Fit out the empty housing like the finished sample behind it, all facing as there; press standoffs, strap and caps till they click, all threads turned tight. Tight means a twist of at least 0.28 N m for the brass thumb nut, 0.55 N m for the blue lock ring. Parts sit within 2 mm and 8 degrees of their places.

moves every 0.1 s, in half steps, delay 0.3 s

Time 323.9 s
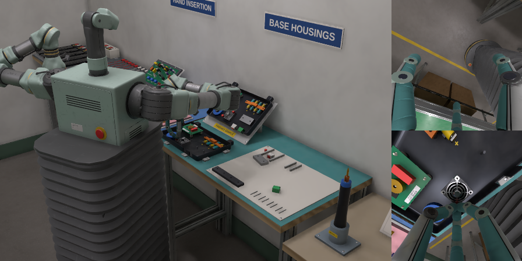C525 R473720697500600500437500422000t500494646i506504647m494504647e527658652 L347666704500600500600500509142t500582647i571459647m429459647e288637681

Ri507504501m493504501
hold
hold
hold
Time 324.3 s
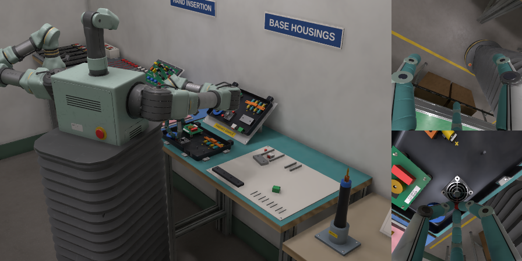C525 R473720697500600500437500422016t500483647i513508647m487508646e527658652 L347666704500600500600500509142t500582647i571459647m429459647e288637681

R501492497
R501486497
R501486497
hold
R501496497
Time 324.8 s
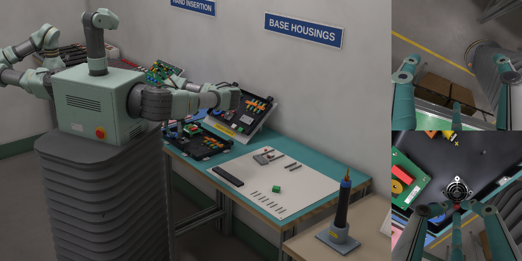C525 R473719697500600500437500422019t500482647i515509647m485509646e527658652 L347666704500600500600500509142t500582647i571459647m429459647e288637681

hold
hold
R505486497500498500500
R515474493500494500500
R540468490500486500500
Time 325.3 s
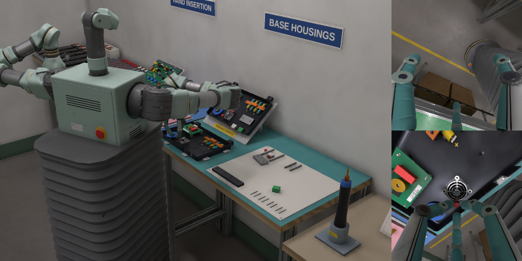C525 R473718697500600500437500422019t500482647i515509647m485509646e527657652 L347666704500600500600500509142t500582647i571459647m429459647e288637681

R569474482500480500500
R598484476500470500500
R614492471500464500500
R620496470500456500500
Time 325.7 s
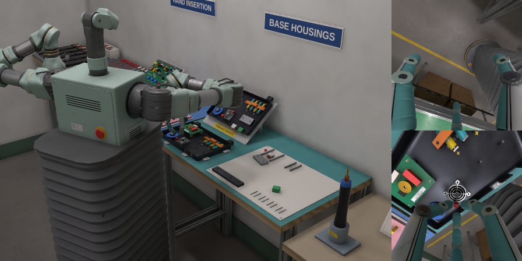C525 R480714696500600500443500418019t500482647i515509647m485509646e532653648 L347666704500600500600500509142t500582647i571459647m429459647e288637681

R621496469500454500500e552484424
R621498469500450500500e546484426
R622498471502448499500e542478426
R622498471502446499500e534476433
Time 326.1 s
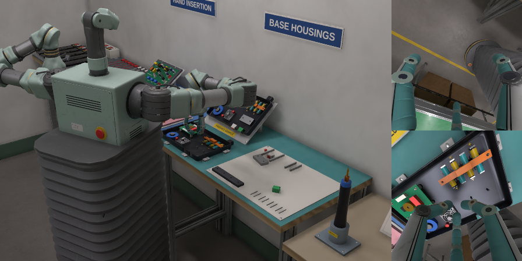C525 R504713690500600500470500405019t500482647i515509647m485509646e543648634 L347666704500600500600500509142t500582647i571459647m429459647e288637681

R622496471500446500500
R622496471499446498500
R622498471499446498500
R621498469500448500500
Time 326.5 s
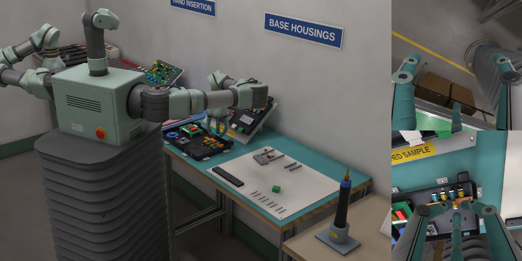C525 R524713686500600500500500400019t500482647i515509647m485509646e550644621 L347666704500600500600500509142t500582647i571459647m429459647e288637681

R621498469500450500500
R620500470502454499500
R616504472502456499500
R601520474499464498500
